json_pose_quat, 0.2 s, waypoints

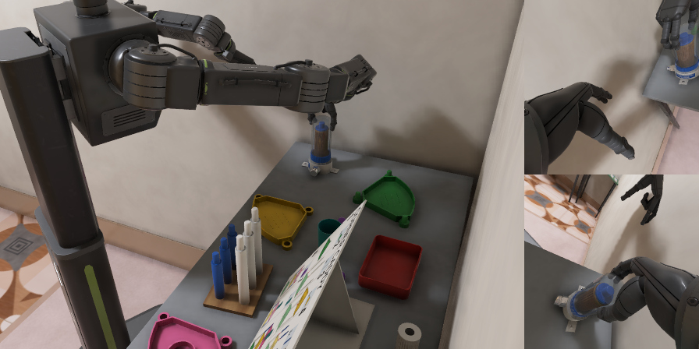R 599 -85 150, 0 0 -100, -18 98 0, 52, tips 10 8 104, 20 73 105, 5 73 105, -8 35 47, -18 35 43. L 495 149 217, 0 0 -100, -100 -1 0, 81, tips 13 11 103, 20 -89 104, 5 -89 105, -9 -34 56, -18 -32 50. Base. Camera -228 -1019 810, 46 69 -55, 82 -57 -3
{"right": {"position": [0.599, -0.085, 0.150], "rotation": [0.001, -0.088, 0.996, 0.002], "gripper": 0.052, "thumb": [0.010, 0.008, 0.104], "index": [0.020, 0.073, 0.105], "middle": [0.005, 0.073, 0.105], "ring": [-0.008, 0.035, 0.047], "little": [-0.018, 0.035, 0.043]}, "left": {"position": [0.495, 0.149, 0.217], "rotation": [0.000, -0.709, 0.705, -0.001], "gripper": 0.081, "thumb": [0.013, 0.011, 0.103], "index": [0.020, -0.089, 0.104], "middle": [0.005, -0.089, 0.105], "ring": [-0.009, -0.034, 0.056], "little": [-0.018, -0.032, 0.050]}, "base": [0.000, 0.000, 0.000]}

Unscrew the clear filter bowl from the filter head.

{"right": {"position": [0.598, -0.085, 0.150], "rotation": [0.000, 0.096, 0.995, -0.003], "gripper": 0.061, "thumb": [0.011, 0.001, 0.104], "index": [0.020, 0.079, 0.105], "middle": [0.005, 0.079, 0.105], "ring": [-0.008, 0.034, 0.049]}, "left": {"position": [0.493, 0.148, 0.218], "rotation": [-0.001, -0.707, 0.707, 0.000], "thumb": [0.013, 0.010, 0.103], "ring": [-0.009, -0.034, 0.055], "little": [-0.017, -0.032, 0.050]}, "base": [0.000, 0.000, 0.001]}
